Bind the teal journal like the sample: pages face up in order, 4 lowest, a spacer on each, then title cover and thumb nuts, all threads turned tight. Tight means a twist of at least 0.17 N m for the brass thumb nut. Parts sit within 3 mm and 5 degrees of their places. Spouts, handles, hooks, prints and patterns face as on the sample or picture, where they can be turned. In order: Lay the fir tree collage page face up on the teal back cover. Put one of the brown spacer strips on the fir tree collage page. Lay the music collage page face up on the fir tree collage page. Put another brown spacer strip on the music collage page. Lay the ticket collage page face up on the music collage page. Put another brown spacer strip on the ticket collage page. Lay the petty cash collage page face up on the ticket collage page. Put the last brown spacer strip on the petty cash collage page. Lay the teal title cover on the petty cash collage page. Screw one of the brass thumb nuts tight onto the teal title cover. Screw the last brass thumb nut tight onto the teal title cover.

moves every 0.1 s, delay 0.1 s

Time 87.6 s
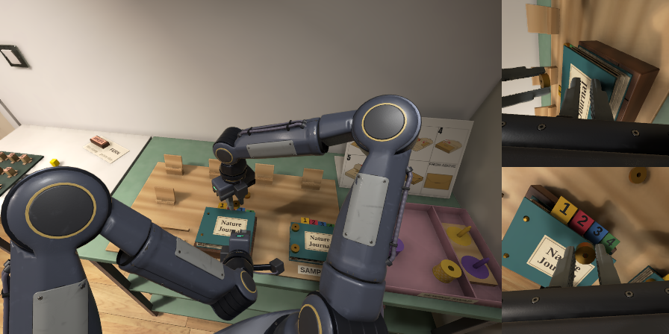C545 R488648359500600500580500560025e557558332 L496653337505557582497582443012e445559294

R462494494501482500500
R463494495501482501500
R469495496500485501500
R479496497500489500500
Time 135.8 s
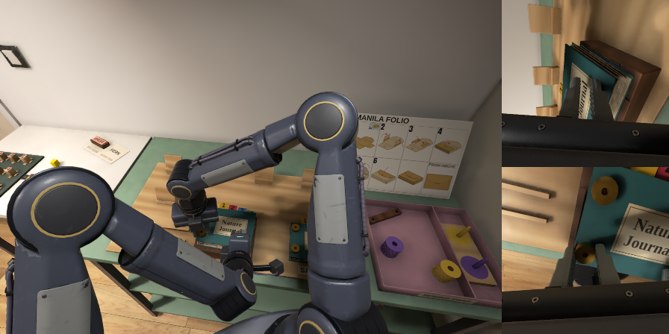C545 R466656340500600500600500508025e533557334 L496653337505556583497583444012e445559295

R500500499500557500500
R500500500500558500500
R500500500500558499500
R500500500501557499500
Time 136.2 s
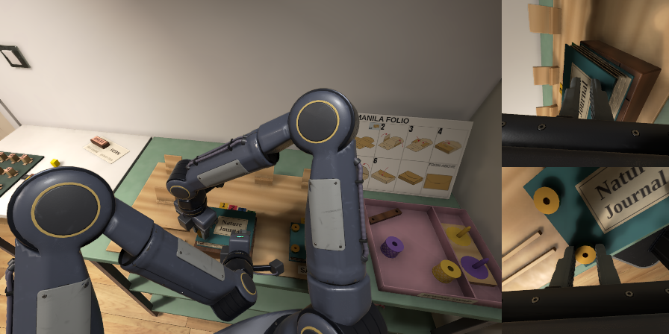C545 R466656340500600500580500439025e529552328 L496653337505556583497583444012e445559295

R500500500501557500500
R500500500501558500500
R500500500500558500500
R500500500500558500500
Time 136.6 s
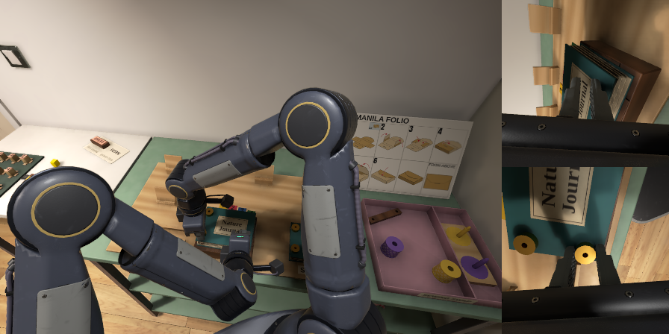C545 R466656340500600500508500400025e525549323 L496653337505556583497583444012e445559295

R500500500501559500500
R500500500501558500500
R500500499501558500500
R500500499501557500500
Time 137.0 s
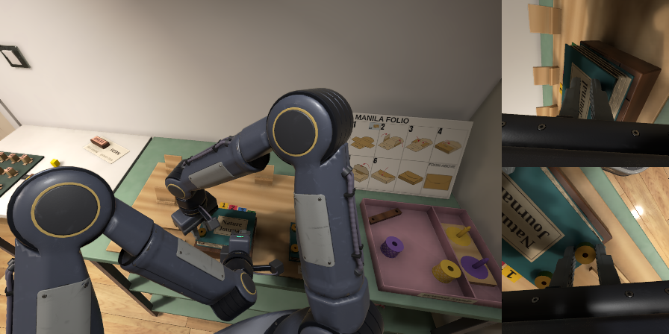C545 R466656340500600500424500435025e521546317 L496653337505556583497583444012e445559295

R500500499500557500500e490497489
R500500499500558500500
R500500499500557500500
R500500499500557500500
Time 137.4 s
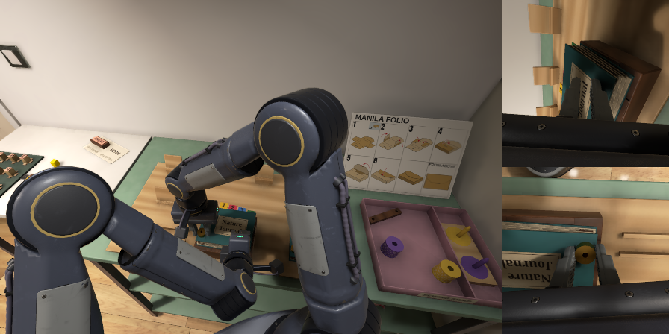C545 R466656340500600500400500502025e516544312 L496653337505556583497583444012e445559295

R500500499501557500500
R500500499501557499500
R500500499500557500500
R500500499500557500500
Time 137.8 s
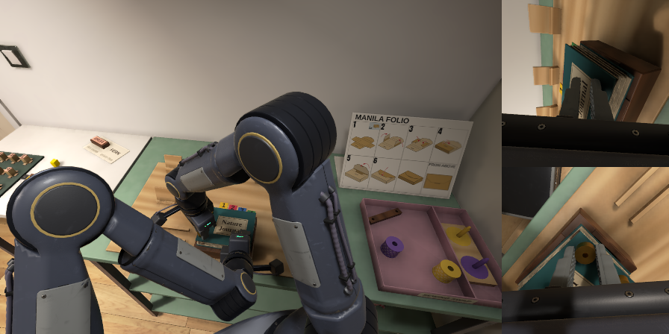C545 R466656340501600500442500582025e510543305 L496653337505556583497583444012e445559295

R500500499500557500500
R500500499501558500500
R500500499501554500510
R500500499501534500507
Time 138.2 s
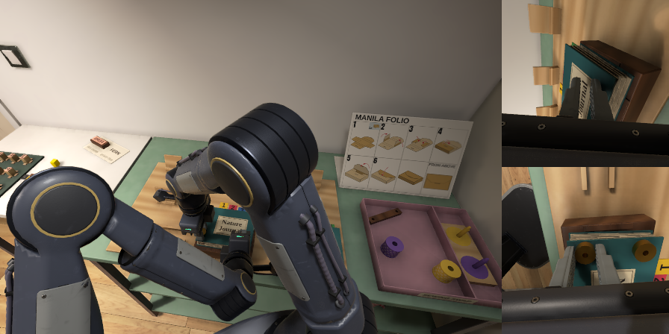C545 R466656340500600500523500597025e504543298 L496653337505556583497583444012e445559295

hold
hold
hold
R501499499500500500500
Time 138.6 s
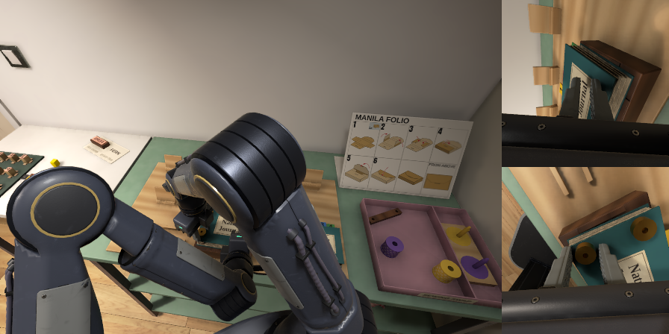C545 R466656340500600500551500586032e501543295 L496653337505556583497583444012e445559295

hold
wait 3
R500500500500477500500
R500500499500454500500
R500499499500445500500
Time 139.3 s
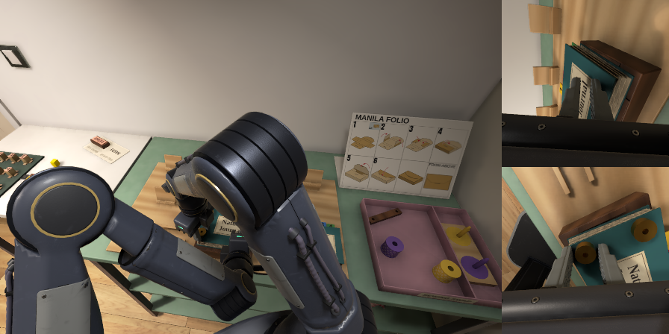C545 R466656340500600500548500588032e502543296 L496653337505556583497583444012e445559295

R500499499500445500500
R500499500500443500500
R500500500500443500500
R500500499499445500500
